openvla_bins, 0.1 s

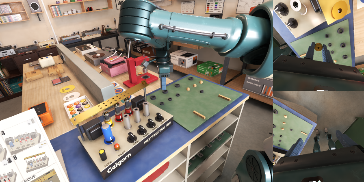R 643 -268 719, 11 85 52, 97 2 -24, 110. L 133 -27 747, 11 84 53, 2 -53 85, 25. Base. Camera 542, -12 -85 -52

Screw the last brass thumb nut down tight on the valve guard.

128 128 128 128 128 128 255 113 130 117 125 106 115 31 128 128 128
